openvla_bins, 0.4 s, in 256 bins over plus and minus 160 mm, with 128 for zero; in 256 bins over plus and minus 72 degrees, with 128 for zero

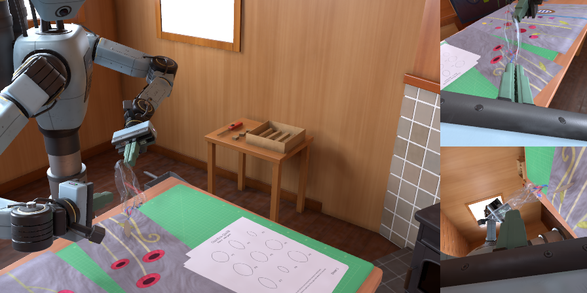R -247 111 992, 40 -15 90, -10 97 21, 0. L -231 38 1172, 2 64 -77, -93 29 22, 2. Camera 661, 1 -91 -42

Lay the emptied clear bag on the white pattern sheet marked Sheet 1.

128 128 128 128 128 128 0 124 144 150 101 123 124 0
